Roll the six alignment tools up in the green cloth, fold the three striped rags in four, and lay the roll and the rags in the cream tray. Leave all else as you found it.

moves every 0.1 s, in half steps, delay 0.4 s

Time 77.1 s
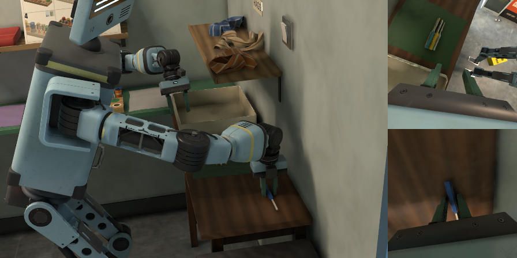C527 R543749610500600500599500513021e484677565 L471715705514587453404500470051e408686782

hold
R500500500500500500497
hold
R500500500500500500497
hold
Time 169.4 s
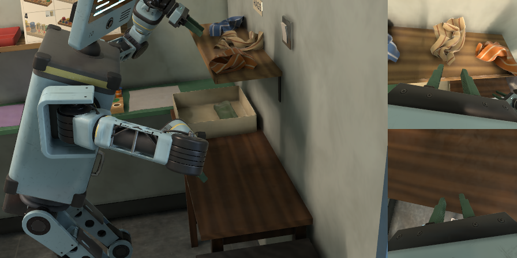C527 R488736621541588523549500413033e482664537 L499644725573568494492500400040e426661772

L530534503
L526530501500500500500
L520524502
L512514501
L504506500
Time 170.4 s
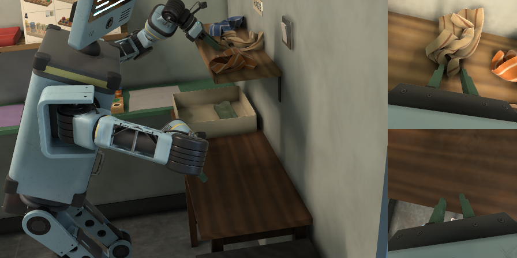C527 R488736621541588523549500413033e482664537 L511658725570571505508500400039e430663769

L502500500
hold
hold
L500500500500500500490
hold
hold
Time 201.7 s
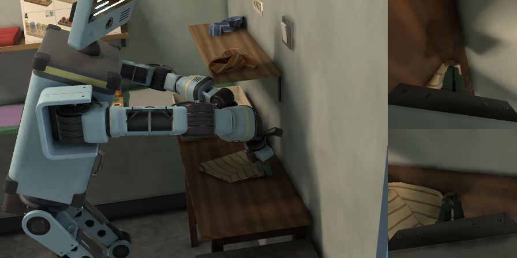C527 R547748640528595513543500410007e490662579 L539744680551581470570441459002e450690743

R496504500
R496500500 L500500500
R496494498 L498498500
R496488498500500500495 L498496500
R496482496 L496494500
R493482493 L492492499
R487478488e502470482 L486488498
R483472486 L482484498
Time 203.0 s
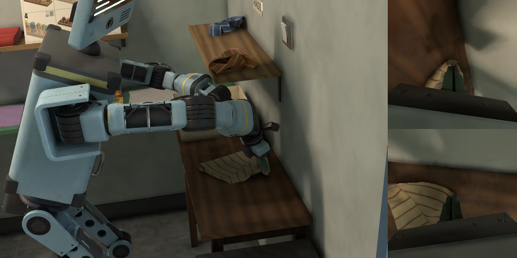C527 R542741637528595513543500410002e491653573 L535740680551581470570441459002e448689746

hold
hold
Re499518490
Re500536482 L500500500
R502502500e498544480
Re496546481
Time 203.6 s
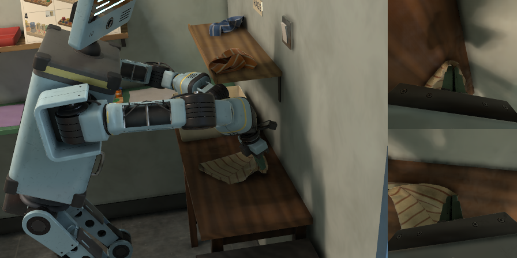C527 R541739637528595513543500410002e491652572 L534739680551581470570441459002e447689746

R502498500e494544481
Re494546485
Re491548487
R500500500e491546491
Re489546493
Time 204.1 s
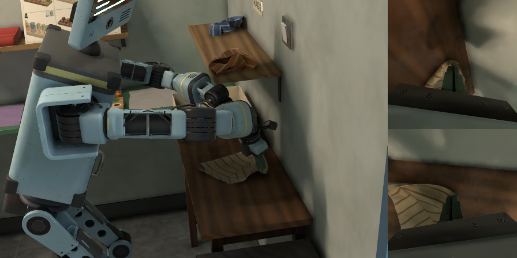C527 R541739637528595513543500410002e490663567 L534739679551581470570441459002e447689746

Re488548497
Re488540499
R500500500500502500500
R500500500
hold
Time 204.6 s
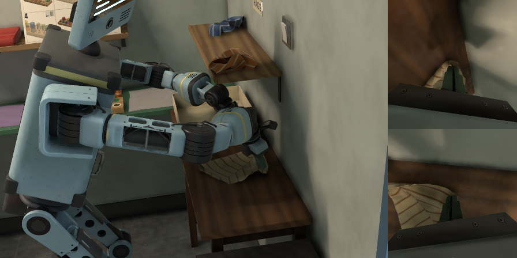C527 R541739637528595513544500410002e487675565 L534739680551581470570441459002e447689746

hold
R500500500
R494498497 L494498497502502500500
R481494494 L479496494504506496500e495492511
R461490488 L459490489509512491500
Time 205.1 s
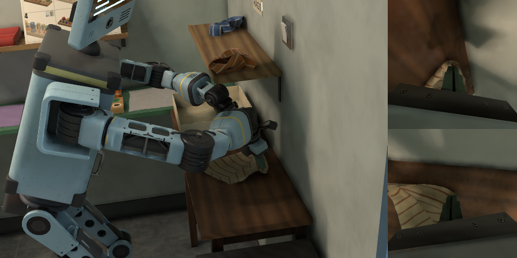C527 R541740637528595513543500410002e486678565 L534739680551581470570441459002e447689746

R442482479500502500500 L440480483515520488500
R430476474500504500500 L426476480518524486500
R428472476 L424470477517526488500
R430468476500504502500 L426468478515526490500e485484524
R434464476 L432464478513524491500e490478521
R438462477500504500500 L436462479513524493500
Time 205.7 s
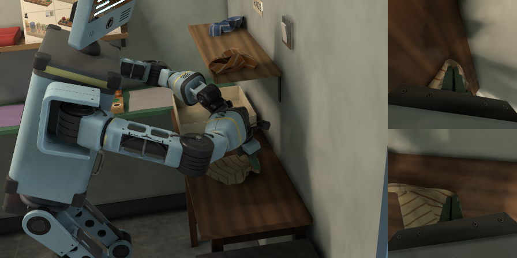C527 R532736633528595513542500409002e485677555 L524736677553580471560440446002e443688752

R442460477500504500500 L438460477513524495500
R442458475500504502500 L440458479510522499500
R448448478 L446446480508522501500
R452440478500502502500 L450438480508520503500e516460504
R454434479500504504500 L454432479507520507500
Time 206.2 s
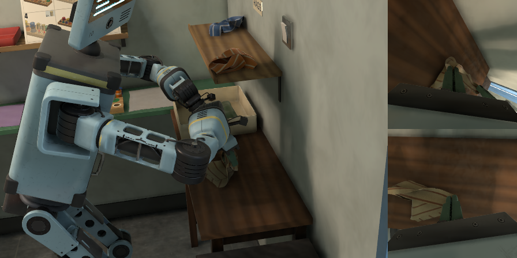C527 R513727627529595512539500408002e483675544 L505726671554579469539444427002e440683757

R456428479497504506500e503460488 L456428479505520509500
R456428479497504506500e505456491 L456426479505520511500
R456430479497504506500 L456428481505520511500
R456438479497502506500 L454434481505522511500
R458448481497502506500 L456444481505522511500
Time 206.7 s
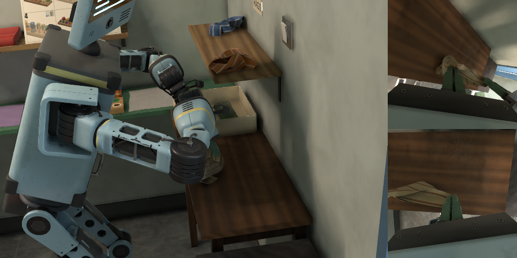C527 R499711621528596511536500407002e483667539 L491710666545582466525451417002e444673758

R456460481497504508500 L456456481505524509500
R454470481497504508500e497460490 L456466483503526508500e511470491
R454476481497504508500e495452487 L456472483503526508500
R458480483497504508500e497470492 L457476485503524506500
R465488488499504508500e498490498 L467486488503520506500
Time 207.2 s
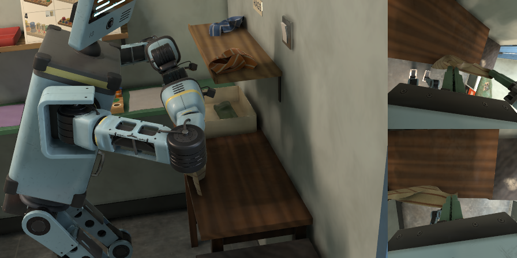C527 R487695615523597508534500406002e483659537 L478693661530587462512457411002e450663755

R479492492499502506500e498494500 L479492492502512504500
R491498495e498496498 L490496497502506502500
hold
hold
hold
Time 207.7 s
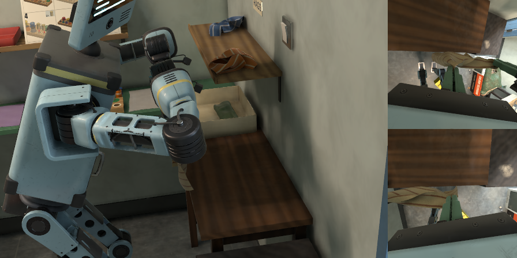C527 R476689611517598506530500405002e482651534 L468686657517590460496460409002e452658753

hold
hold
hold
hold
hold
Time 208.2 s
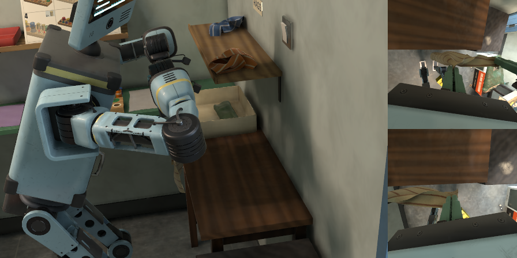C527 R476689610516599505531500405002e482651534 L467686657516590460494460408002e453658753

hold
hold
hold
hold
hold
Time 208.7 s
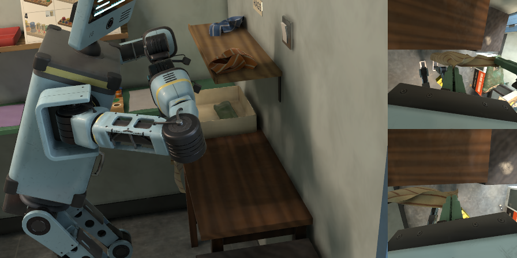C527 R476689610516599505531500405002e482651534 L467686657516590460494460408002e453658753

hold
hold
hold
hold
hold
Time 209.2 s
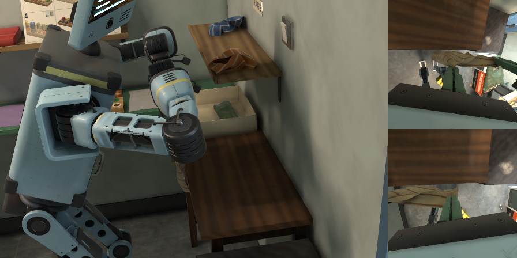C527 R476689610516599505531500405002e482651534 L467686657516590460494460408002e453658753

hold
hold
hold
hold
hold
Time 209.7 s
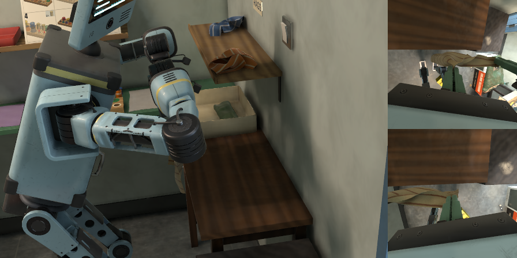C527 R476689610516599505531500405002e482651534 L467686657516590460494460408002e453658753

hold
hold
hold
hold
hold
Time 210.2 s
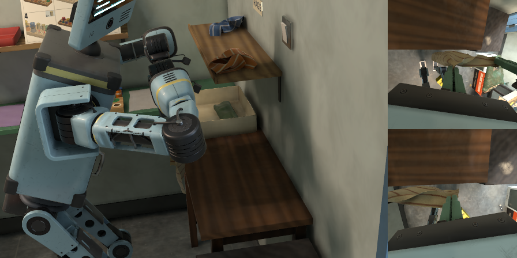C527 R476689610516599505531500405002e482651534 L467686657516590460494460408002e453658753

hold
hold
hold
hold
hold
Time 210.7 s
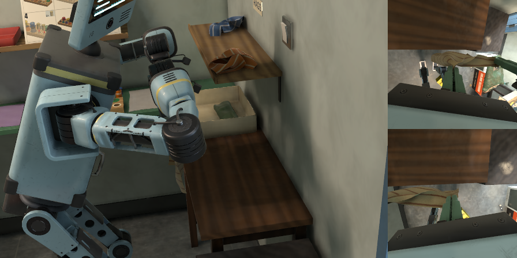C527 R476689610516599505531500405002e482651534 L467686657516590460494460408002e453658753

R500522502 L500520498500502500500
R500548502 L500544498500504500500
R502574500 L502568500500506498500
R504590500 L506582503501508494500
R504590500 L506584501503510494500
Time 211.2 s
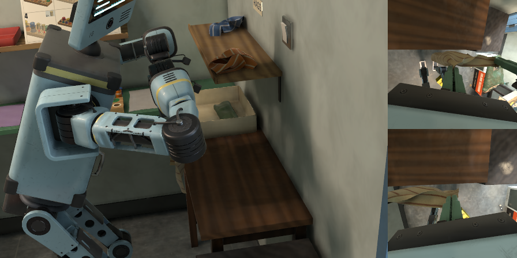C527 R476690610516599505531500405002e482652534 L467686657516590460494460408002e452659753

R504582500500500498500 L506578501503510492500
R508570501e491534495 L510570501503510490500e483532504
R516556502e492524495 L518562504503510488500e485524504
R532546504502500496500e492520495 L538556506506508481500e490522501
R546542505503500492500e494518497 L557552508507508473500e494524497
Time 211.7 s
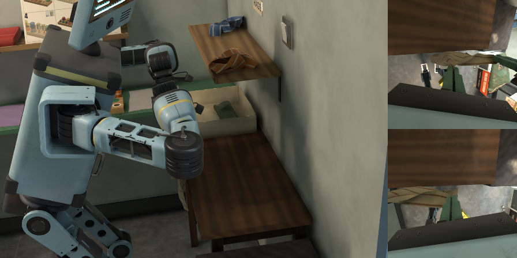C527 R476711611516599505530500405002e480666533 L468706656516590460486462409002e449672754

R559534509503500490500 L575542511508506469500e496518496
R567530510503500490500 L581538513510506469500e499516494
R567522510503500490500 L579530511507506475500e503510492
R566520507503500490500 L575524511506504483500e505506491
R566516507503500490500 L575520511506502487500e509504489
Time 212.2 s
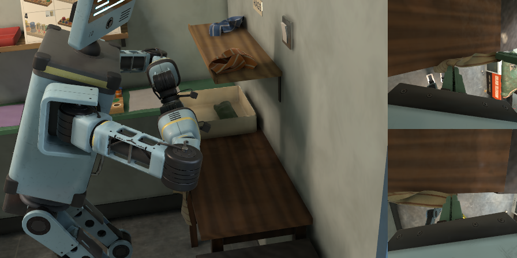C527 R485725612520598506530500405002e478672532 L478722658528588462472470409002e446678754

R567514510503500490500 L573518510503502488500e512502487
R567516510503502492500 L573518510503502490500e513502487
R569512510503502492500 L575514511503502490500e516500484
R573510510503500490500 L577514511503502490500e516498482
R575508511503500490500 L577510511503502492500
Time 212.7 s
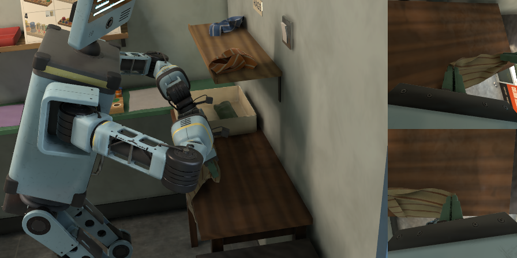C527 R503731614528596509530500405002e479673534 L499730661543584466464482409002e448680751

R576506509503500490500 L579508511503502494500
R573504510503500490500 L577506511
R563502509503500492500 L563502509500500498500
R548500505501500494500 L545500507500500498500
R524500503500500496500 L524500505
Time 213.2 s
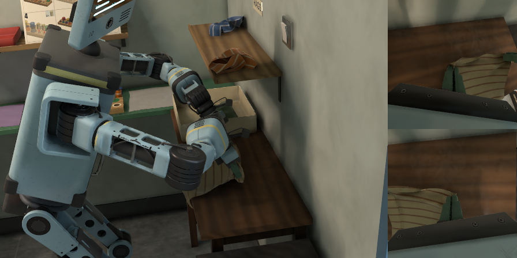C527 R523734617535593511530500405002e481674539 L520734663549581468461487409002e453679746

hold
hold
hold
R500500500
hold
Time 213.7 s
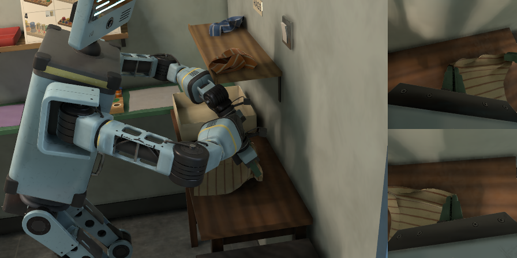C527 R535735618540591513530500405002e482675542 L533734665549581468460488409002e456679742

hold
R486492500 L484494500504506496500
R470486503500498498500 L466488500507512495500
R451480503500498496500 L449482502507520493500e482482532
R439480503502498496500 L437482503509524493500
R437484503502498496500e492494479 L433484505507522493500
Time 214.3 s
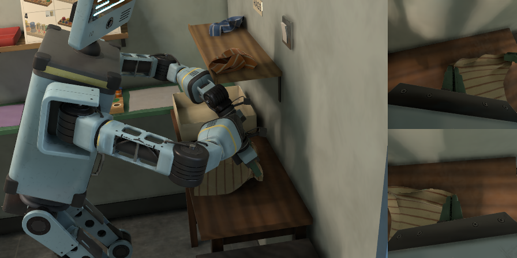C527 R534734618540591513530500405002e482675542 L531734665550581468459489410002e456679743

R439490503502498496500 L435490503505520492500
R441494505503498494500 L439496503503516492500
R441504503501498494500 L441504503503512494500
R443512504500496496500 L441514503498510496500
R445520504502496496500 L443522506496510496500e465510526
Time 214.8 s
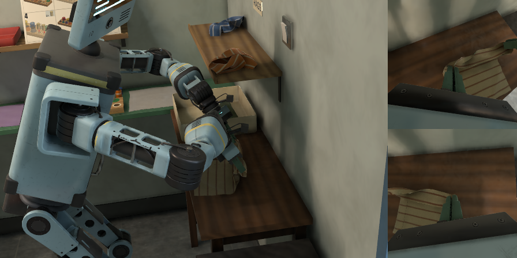C527 R521730619543589515532500405002e480674537 L517730666549579464443498418002e451676750

R449526504502498496500 L447528504494508495500
R453530505502498496500e492522501 L453528503494506497500
R459528503502498496500e494518501 L461530504496506498500
R468526502 L470528503496506496500
R473526503500498498500 L472528501496504496500
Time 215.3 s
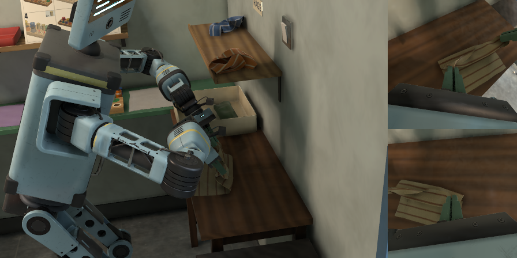C527 R504733620547586517535500406002e477679535 L500734667550576457434501425002e439679760

R475524503500498496500 L476526501496504498500
R480524502 L480528502496504498500
R484524500 L486528502
R490522499500500498500 L490522501498502498500
R494516499 L496516500
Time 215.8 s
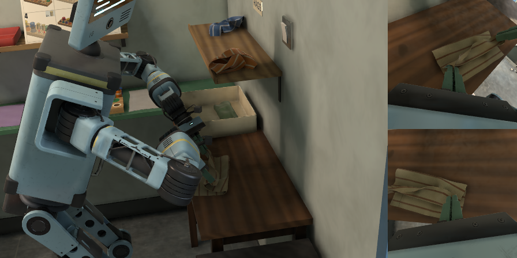C527 R495741621550584519536500407002e475685535 L491741668550572452431500428002e432684763

R498508500 L498508500
hold
hold
hold
hold
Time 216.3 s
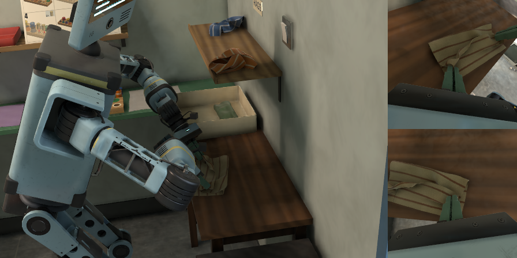C527 R492745621551584519536500407002e474688535 L489746668550571451430500429002e429686763

R502490500 L500496500
R506480501500498500500 L502490500
R512472499 L504484500
R516470500502500498500 L504482498e506486503
R518472500 L504484498e508486501
R520478500500498498500 L504488498
R524486499500496496500 L506492501
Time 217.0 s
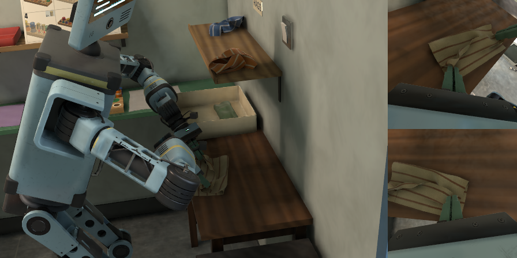C527 R493743621551584520537500407002e475686535 L489745668550571451430500429002e429686763

R526494499503498494500 L506496501
R528502499503498492500e499492492 L506502501
R530510499503496492500 L506506501
R522514500503498494500 L504508500
R510520499502500496500 L500512500
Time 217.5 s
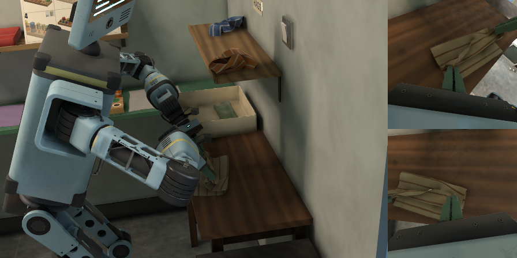C527 R499737621553582522539500408002e475683533 L490741668550571451430500429002e431683763

R498524500 L498514500
R492528499 L496516502
R490524501 L494514501
R490520499 L494512501
hold
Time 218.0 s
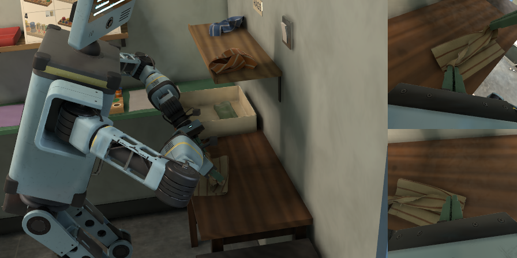C527 R504740621557579524540500408002e474684532 L491744668550571451430500429002e431685763

L498502500
R500500500
hold
R502498500 L502498500
R508488501500500502500 L508486499500498500500
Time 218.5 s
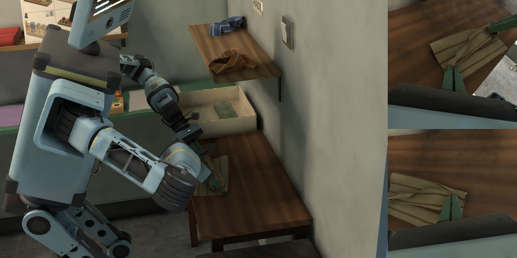C527 R502745621557579524540500408002e473687532 L490746668550571451430500429002e429686763

R518474500498502504500 L518472498502496502500
R530460499497504506500e519466506 L528458497506494505500
R538454500497504508500 L538452498505494507500e541464491
R544458501497504510500 L547456497505494507500
R546470501497506510500 L551466498505492507500
R550484500497506508500 L557480496506492505500
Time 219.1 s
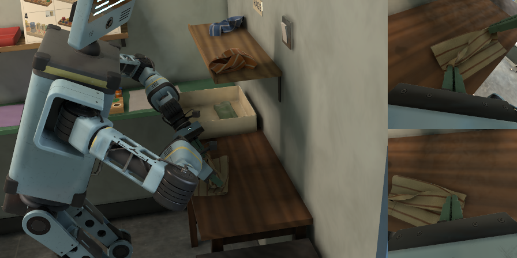C527 R505741621555580523539500408002e475683533 L492742668550572452431500427002e433684762

R555496498495504508500 L567492497504492504500
R561500497495504509500 L577496497504490504500e544488465
R565500495497506510500 L581496497504490504500e547486461
R559500495497506508500 L575498496504490502500e540490462
R547500497497504506500 L563498497502492502500
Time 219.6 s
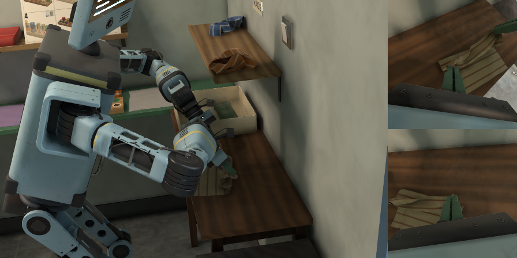C527 R517733621549585518535500406002e479676536 L506733667549577460436500423002e444678756

R526496499 L536494498
R502498500 L506494501
R472492501502498496500 L468492502500502498500
R447488502503496492500e491496477 L439490505500504498500
R435488503503496488500e489500475 L425492504498506498500
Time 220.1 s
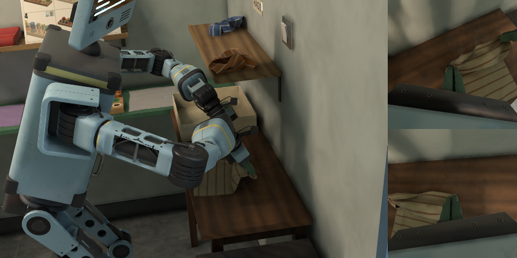C527 R532733620544589514531500405002e482674541 L525733666549580465443500418002e453675747

R437492503503496488500e488506479 L427496504498508498500
R443504504505496491500 L435508505498510498500
R453512505505494491500 L443516504496510496500
R459520503503494490500 L449526504494510495500
R462524502503494492500 L455530503495510493500
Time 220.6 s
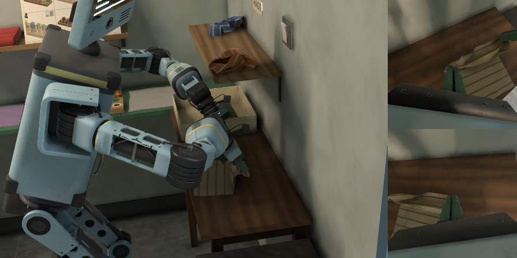C527 R523731620548586517533500406002e480674537 L515731667550579464441500419002e448675753

R466526502503496494500 L463532504495508493500
R470522501503496494500 L468528502494506495500e474512513
R474520501 L472526501496504498500
R474520499502498496500e492512497 L476524501496504498500
R478518502 L480524500496504498500
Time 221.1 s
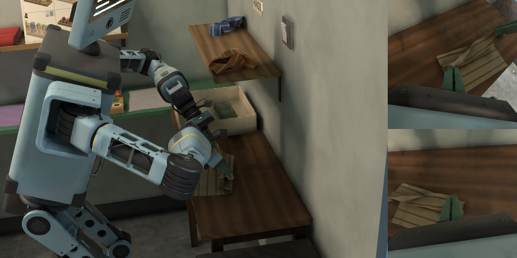C527 R509735621555581523538500408002e476681533 L499736668550575456433500426002e436681761

R480518500 L482524502498502496500
R484516500 L488520501
R492512501 L494514499
R496506502 L498508500498502500500
R498502500
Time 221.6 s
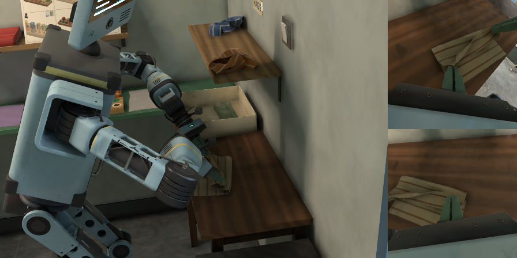C527 R503741621557578525540500408002e474685533 L492743669550571451430500428002e431684763

L500500500500500500500
hold
R500500500500498498500
hold
R500500500500500500500
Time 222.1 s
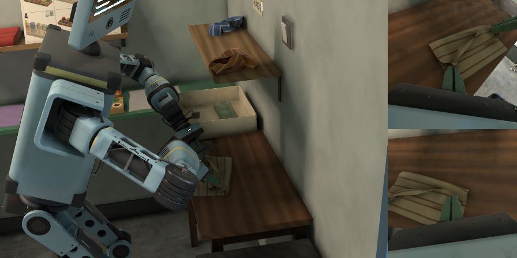C527 R501743621557578525540500408002e473686533 L491746669551570450430500429002e430685763

hold
R500500500500500500526
hold
hold
hold
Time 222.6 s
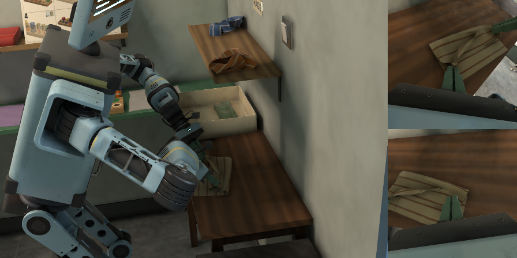C527 R501743621557578525540500408002e473686533 L491746669551571450430500429002e430686763

R500500500500500500505
hold
hold
hold
hold
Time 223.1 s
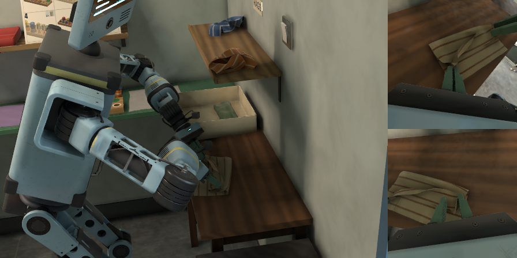C527 R501743621557578525540500409033e473686532 L491746669551571450430500429002e430686763

R496496498500502502500
R492492495500504504500
R489484491497504506500
R487476488495504508500
R490470485495504509500
R494468481495506511500
R497462477496506514500e508464487
R497458475494504513500
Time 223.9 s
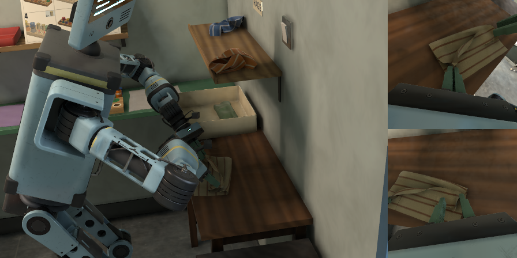C527 R499740620555580523538500408033e474684532 L491746669551571450430500429002e430686763

R498462478495502511500
R500472482497502510500
R501486490
hold
hold
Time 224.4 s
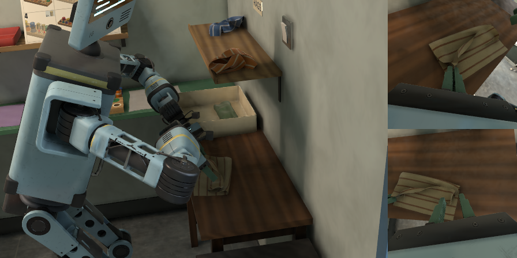C527 R497730614547587517534500406033e475676529 L491746669551571450430500429002e430686763

R504504502498502502500 L500498500504504496500
R506506503498504504495 L500498500507510493500
R509508505497506506500 L500498500511518489500
R513512508497506508492 L500498502516522486500
R515514508497508510500 L500498500516522484500
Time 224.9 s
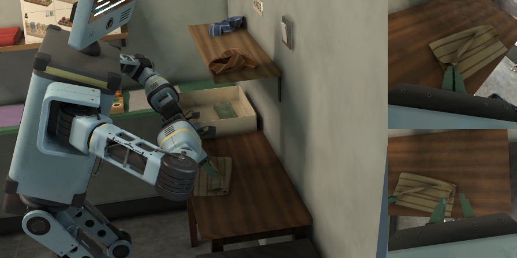C527 R497727613544588516533500406033e475674528 L491746669551571451430501429002e430685763

R513512508499508510496 L498500500516522484500
R511512507499508508500 L498498500516524484500e510482499
R511514505497508508500 L498498500516524484500
R513514506497508510500 L500498500516522484500
R513514506499508510495 L500502500518522486500
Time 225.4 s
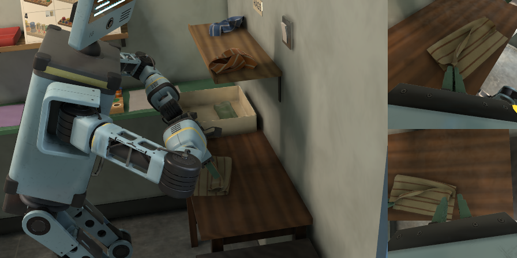C527 R500730614539592511528500404020e478675532 L490745669551570450420518443002e431683763

R511512505499510508500 L500500500518522486500
R511512505499510508497 L498500500518522486500e502500500
R512512503499510510500 L498500500516522486500
R512512503497508510500 L498502502516522486500
R512512503497508510500 L500500500516522484500
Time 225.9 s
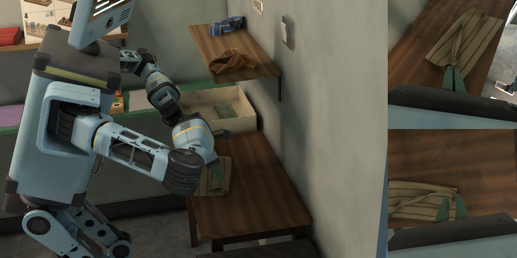C527 R504734616531595507520500402015e479677537 L490745669550571450414538466002e434679763

R512512503499510508497 L498500500518522484500e498502500
R512512503499510508500 L498500500518522484500
R510512503499510510500 L496502500516522486500e498502500
R510514503499510510500 L498502500516524484500e496506502
R510512503501510508500 L498502500516522484500e492510501
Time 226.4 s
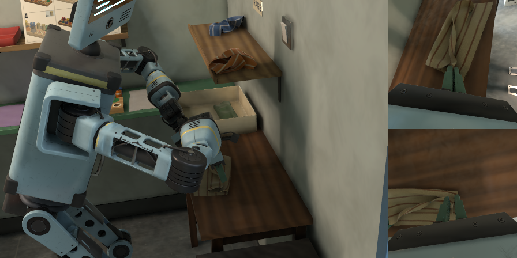C527 R507737617523597503511500401008e481678541 L490745669550571451416554491002e434679763

R508508503501510506500 L498502500512518487500
R508504501500506504503 L500500500509514491500e496504502
R504506500500502504503 L500502500
R502502500500502500496 L498500500500502498500
hold
